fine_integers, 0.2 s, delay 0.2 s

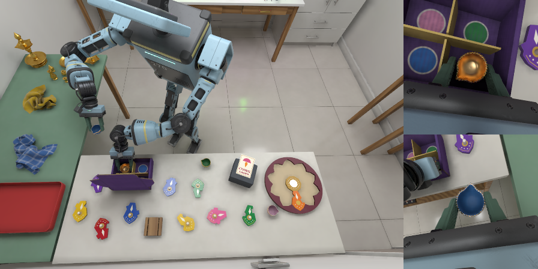R 537 -180 160, 49 27 -83, 47 -88 0, 49. L 621 16 24, 49 26 -84, 48 -88 1, 55. Base. Camera 787 520 1096, -44 -19 -88, -45 89 3
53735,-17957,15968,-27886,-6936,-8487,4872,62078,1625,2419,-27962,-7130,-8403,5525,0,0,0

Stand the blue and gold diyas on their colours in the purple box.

54145,-15914,15573,-27886,-6936,-8489,4013,61979,2016,7850,-27974,-7144,-8382,5525,0,5,-1
